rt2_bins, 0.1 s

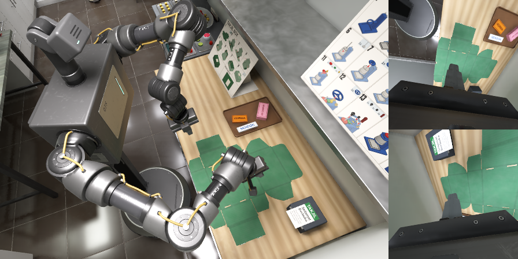R 661 -177 284, 48 15 -86, -81 -30 -50, 0. L 381 -3 336, 16 6 -98, 92 34 17, 0. Base. Camera 489 -530 1183, -9 53 -84, 100 2 -9

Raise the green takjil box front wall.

0 121 120 133 124 138 131 255 128 128 128 128 128 128 254 128 128 128
